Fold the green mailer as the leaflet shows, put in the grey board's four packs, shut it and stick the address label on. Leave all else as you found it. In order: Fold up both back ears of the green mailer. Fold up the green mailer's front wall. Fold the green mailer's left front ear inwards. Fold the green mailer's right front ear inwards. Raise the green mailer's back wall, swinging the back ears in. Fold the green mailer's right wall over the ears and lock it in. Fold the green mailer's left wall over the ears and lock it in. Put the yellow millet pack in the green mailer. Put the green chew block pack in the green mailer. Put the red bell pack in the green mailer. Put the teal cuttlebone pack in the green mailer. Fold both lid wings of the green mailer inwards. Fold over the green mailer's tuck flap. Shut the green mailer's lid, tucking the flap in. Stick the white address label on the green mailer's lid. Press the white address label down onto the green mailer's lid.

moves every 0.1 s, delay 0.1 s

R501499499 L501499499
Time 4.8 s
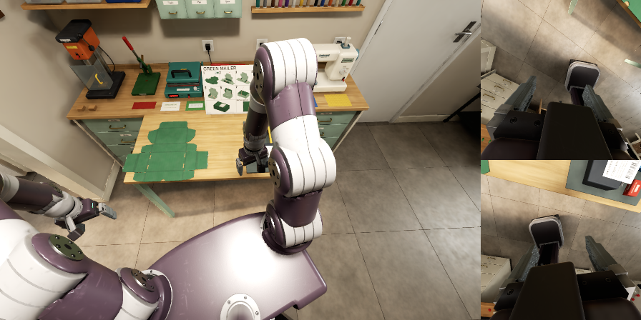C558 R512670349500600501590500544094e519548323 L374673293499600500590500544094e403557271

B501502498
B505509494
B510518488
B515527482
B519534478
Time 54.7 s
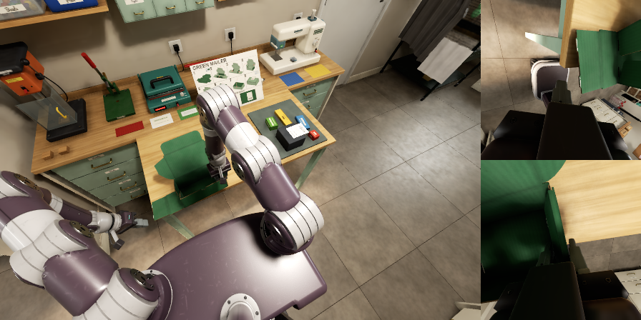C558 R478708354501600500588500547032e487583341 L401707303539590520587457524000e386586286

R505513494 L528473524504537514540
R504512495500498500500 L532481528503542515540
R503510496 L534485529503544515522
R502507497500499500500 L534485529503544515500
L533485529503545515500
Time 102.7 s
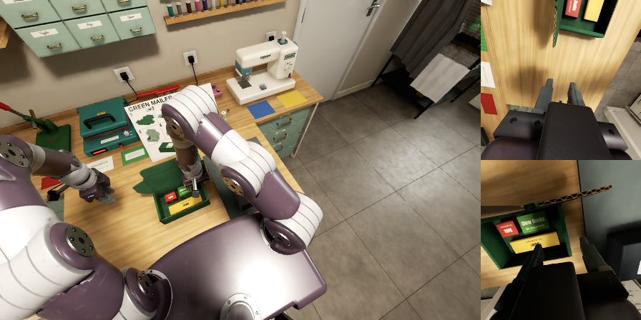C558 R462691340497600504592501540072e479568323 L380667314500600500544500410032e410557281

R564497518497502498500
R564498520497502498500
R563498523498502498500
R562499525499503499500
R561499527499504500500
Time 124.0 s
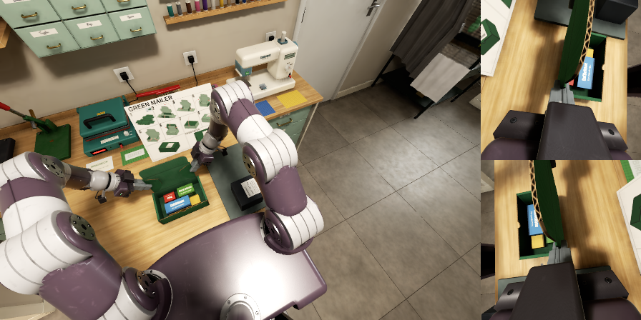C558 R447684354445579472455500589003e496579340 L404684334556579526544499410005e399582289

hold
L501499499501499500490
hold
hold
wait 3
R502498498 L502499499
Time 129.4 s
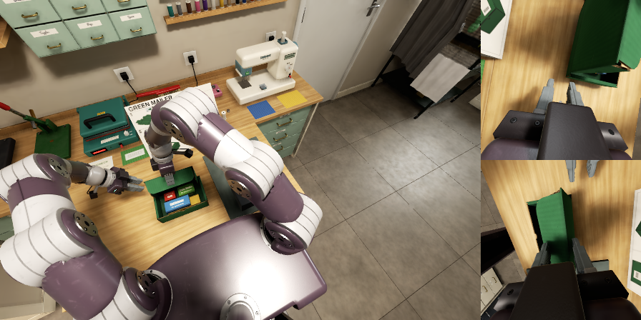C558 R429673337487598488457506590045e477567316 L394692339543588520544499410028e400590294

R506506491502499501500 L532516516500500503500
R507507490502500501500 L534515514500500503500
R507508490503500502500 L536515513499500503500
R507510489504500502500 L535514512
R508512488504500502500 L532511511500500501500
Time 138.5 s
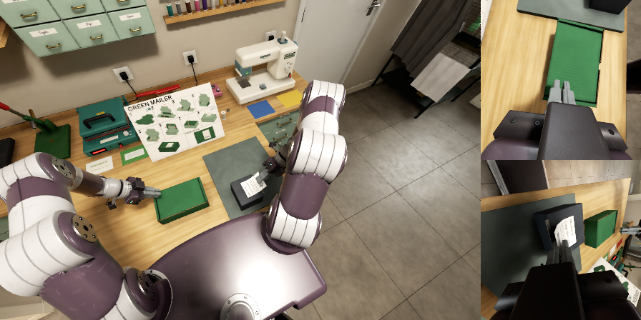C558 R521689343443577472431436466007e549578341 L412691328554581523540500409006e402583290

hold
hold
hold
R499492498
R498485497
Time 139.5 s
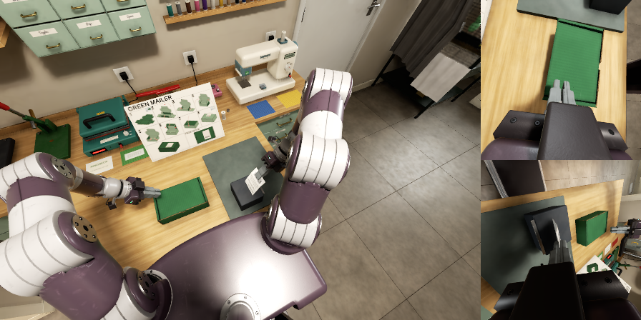C558 R517674341442577473431436467000e545565334 L412691328554581523540500408006e402583290

R452491492500526500500
R442496491500533500500
R442498490500535500500
R444500490500535500500
R446502490500534500500 L500499499
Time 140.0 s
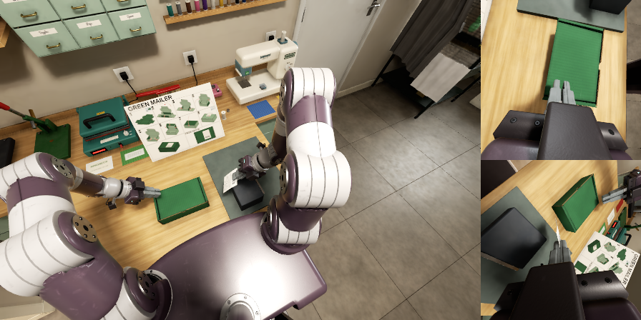C558 R488672338437577507423436509000e527559321 L412691328554581523540500409006e402583290

R450503491501532500500
R454503492501529500500
R455504493501529500500e454506468
R455505493501528500500e447506476
R453506493501529500500
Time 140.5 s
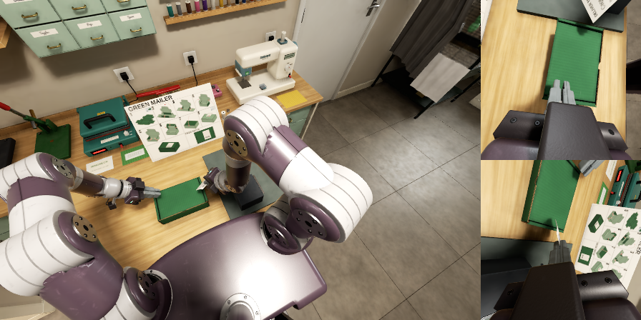C558 R461675334450577540439436547000e501563302 L412692329554581523540500408006e402584290

R448508492501531500500
R448508490501530500500
R460507489500524500500
R474505492500516501500
R488502497500508501500
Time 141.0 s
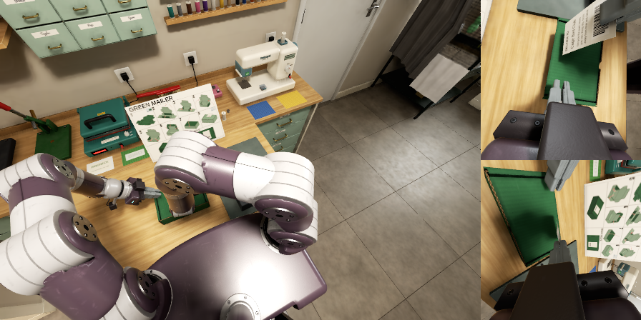C558 R439679330473576559467436569000e478570291 L413692329554581524540500409006e403585290

hold
hold
hold
hold
hold
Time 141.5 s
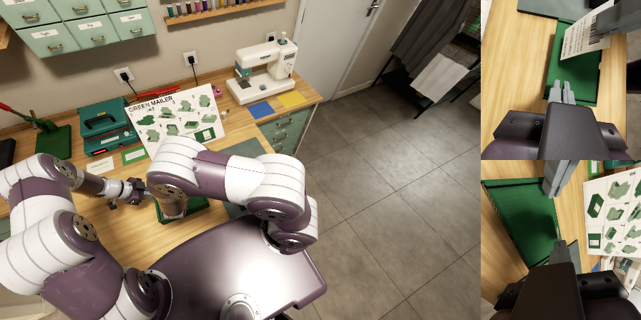C558 R437679330474577559469436570000e476570290 L412692328554581523540500409006e402585290

R502499499
hold
hold
hold
R500510503
R498520507
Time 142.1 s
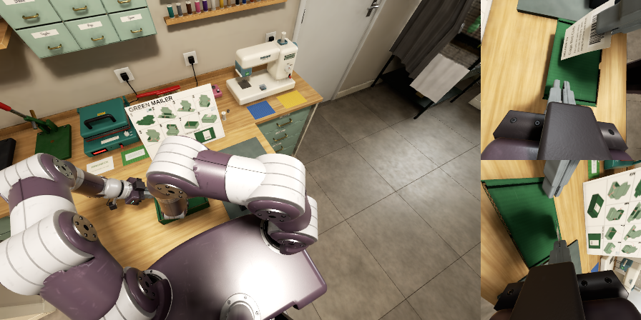C558 R437680330474576559469436570000e475572291 L412692328554581523540500409006e402585290

R499520506
R501514502 L503499501
R504511495 L514500505
R505511490 L526501509
R507514489 L535501513
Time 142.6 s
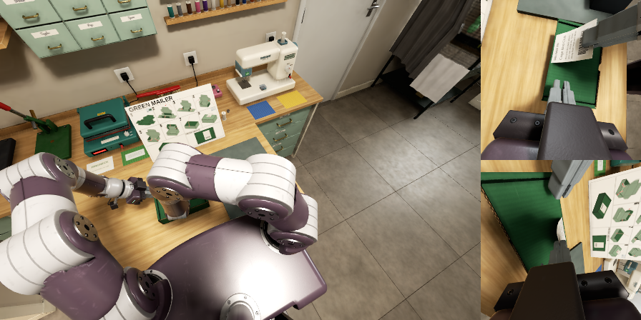C558 R437688331474577559469436570000e473578292 L415692329554581523540500408006e404585291

R506517490 L540502516
R504517492 L542505517
R504516494 L539509516
R502513496 L531511512
R502510498 L521512508
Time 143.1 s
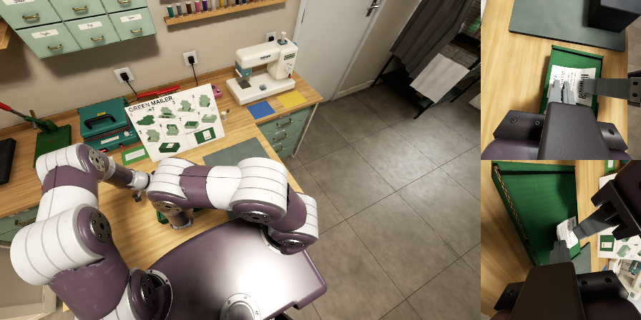C558 R439698326474576559469436570000e469587289 L436696339554581523540500408006e418587299

R501506498 L511510503
R501503498 L504507501
L501505499
L501505499
L501505500
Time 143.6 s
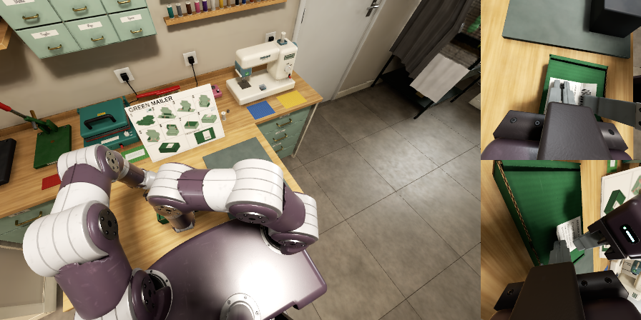C558 R439700326473576560470435569000e469589289 L439700341554581524540500408006e419590301

hold
Re494498503
hold
hold
R501501499499500499512
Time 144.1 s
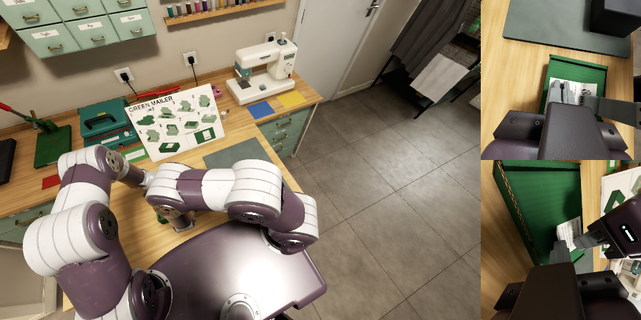C558 R439700326473576560470434569000e468589289 L439700341554581524540500408006e419590301

R502499499499500499514
R503498495
R506497490 L500504499
R507497486499500499500 L499499499
R507493485 L495493498
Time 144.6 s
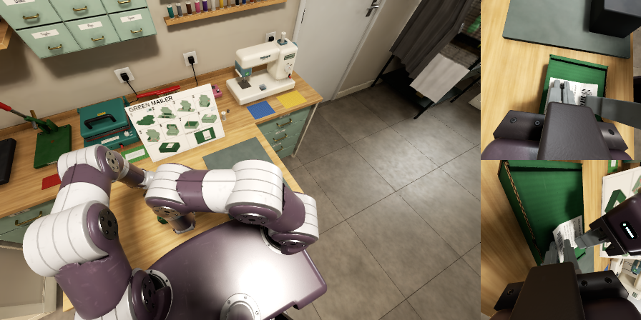C558 R441699323474576559470435570014e468587286 L439699341554581524540500408007e419590301

R505478487496500498500 L484492495
R508465492492500497540 L475496491
R524466505492500497540 L482504493
R541476517495500497540 L495509497
R551481523497500498540 L501508500
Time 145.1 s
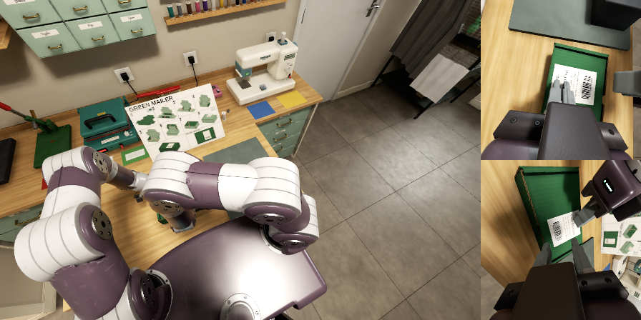C558 R446687320476582552467442575054e476573287 L432698339554581524540500409006e415590299

R552482524497501499500 L502503500
R551482524497501498500 L502498499
R550482523497501498500 L504493495
R542485518498501498500 L508493485
R531489512499501499500 L511498476
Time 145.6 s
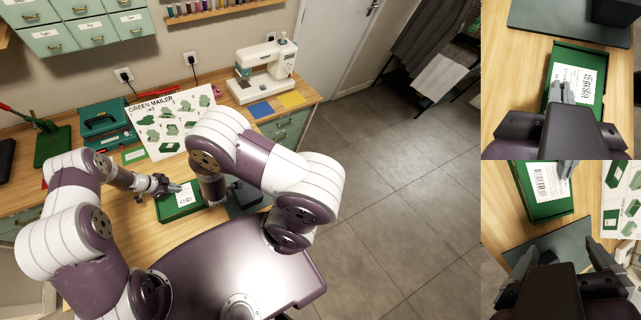C558 R474677333479586546465449579094e499558300 L432698336554581524540500409006e415588297

R517494506499500499500 L508505481
L503509492
L500508499
hold
L501498501
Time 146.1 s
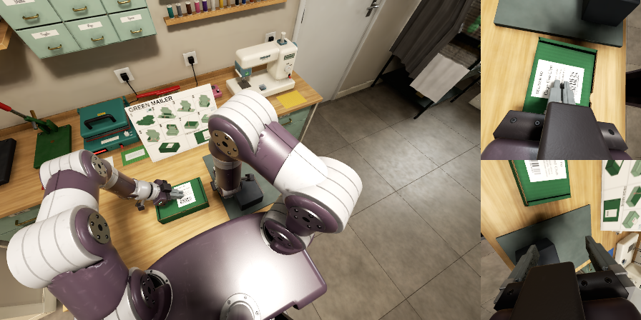C558 R480675336480587545465450579094e501557302 L435700331554581524540500408006e414589296

L504493503
L516493507
L525497510
L519504506
L508508502
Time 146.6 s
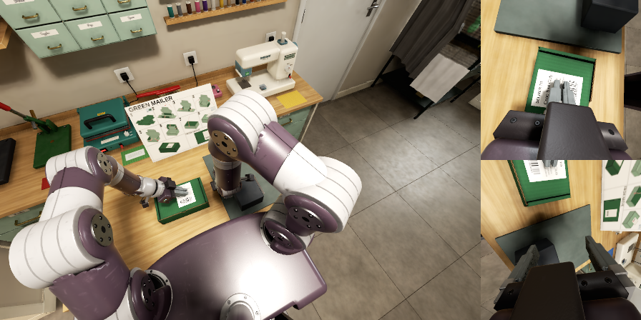C558 R480675336480587545465450579094e502557302 L442698334554581523540500408006e421588298

L501507499
hold
L500498497
R500499500 L502493494
L507493484
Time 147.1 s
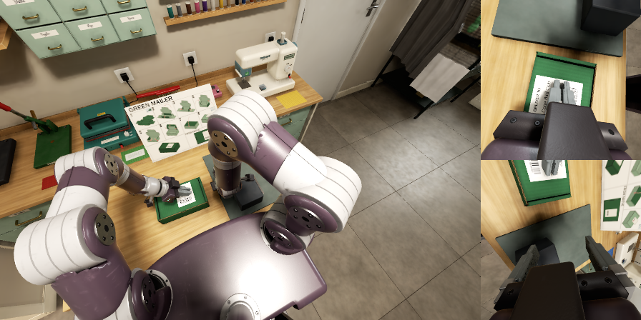C558 R480675336480587545465450579094e502557302 L443699334554581524540500409006e421587297

L511498475
L509505480
L503510492
L500508499
hold
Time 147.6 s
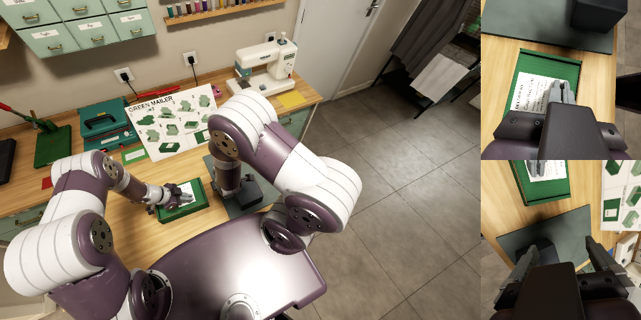C558 R480675336480587545465450579094e501557302 L446700327554581524540500409006e421588296

L498498499
L495493498
L485493494
L476497489
L482504491
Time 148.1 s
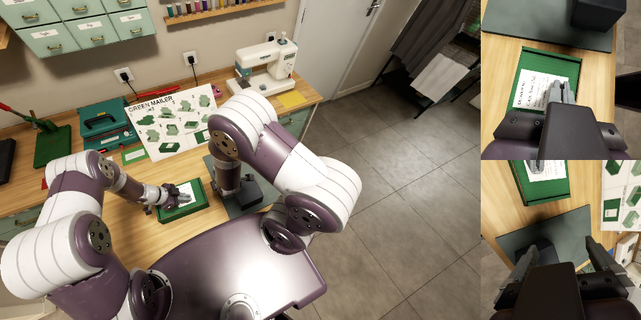C558 R480675336480587545465450579094e502557301 L443698325554581524540500409006e420586293

L494509496
L500508499
hold
hold
hold
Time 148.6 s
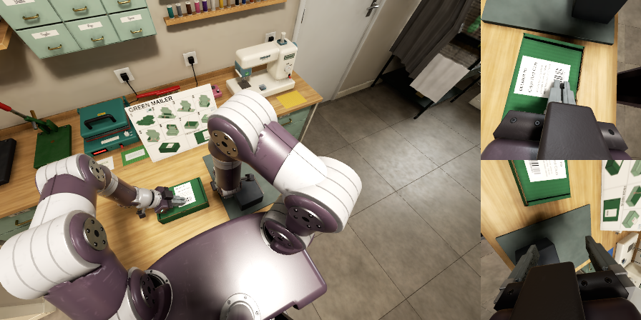C558 R480675336480587545465450579094e501557302 L438700324554581524540500408006e415588293

hold
hold
hold
R499500501
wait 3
L496487498497498503500
L489470495496497505540
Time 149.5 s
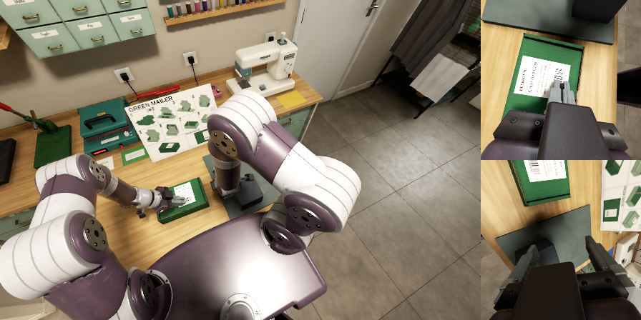C558 R480675337480587545465450579094e501557302 L438700324554581524540500408006e415588293

L473465488495496506540
L458471480494495507540
L449477477494495507540
L446479476494496507540
L445480475493496507516
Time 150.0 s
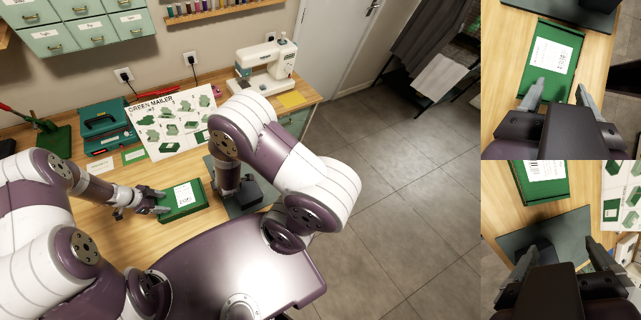C558 R480675336480587545465450579094e502557302 L418685315542589520549497413089e409569281

L447481476493495507500
L457485480494496506500
L469489485496498505500
L484493492
L495497497
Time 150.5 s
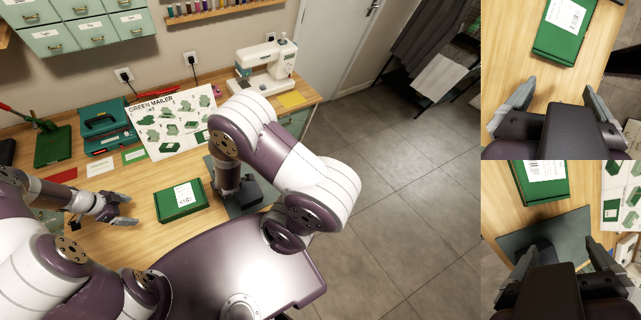C558 R480675336480587545465450579094e502557302 L397678305533593515554494416094e404564274

L500499499499500501500
hold
hold
hold
hold
L501499500
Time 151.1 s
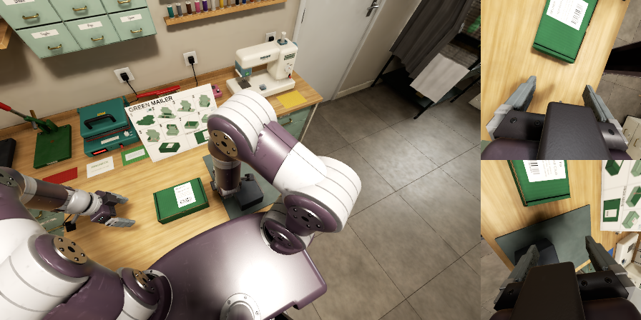C558 R480675336480587545465450579094e502557302 L395677304531594513555494416094e404563274

L502498500
hold
hold
hold
hold
hold
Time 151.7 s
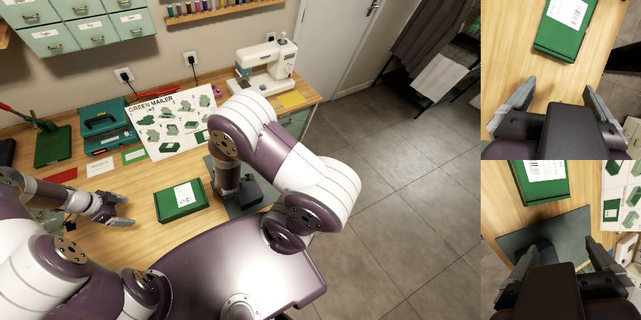C558 R480675336480587545465450579094e502557302 L396677304531594513555494416094e404563274

hold
hold
hold
hold
hold
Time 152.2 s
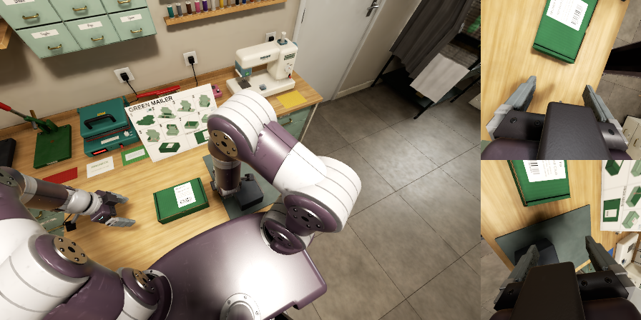C558 R480675336480587545465450579094e502557302 L396677304531594513555494416094e404563274

done
